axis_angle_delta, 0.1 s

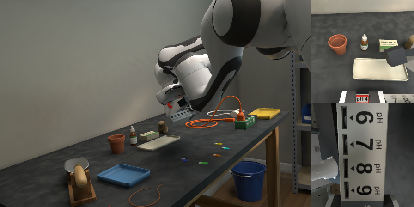R 663 -314 136, -63 37 -68, 69 -13 -71, 40. L 679 -191 209, 85 -16 -50, -18 -98 1, 14. Camera 151 729 361, 53 -83 -15, -85 -52 -9

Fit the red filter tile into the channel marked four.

right position: 0.0 0.0 0.0; rotation: 0.89 -0.35 -0.29 0.1; gripper: 3.0
left position: 1.0 -0.1 -1.3; rotation: 0.05 0.81 0.58 0.9; gripper: 1.1
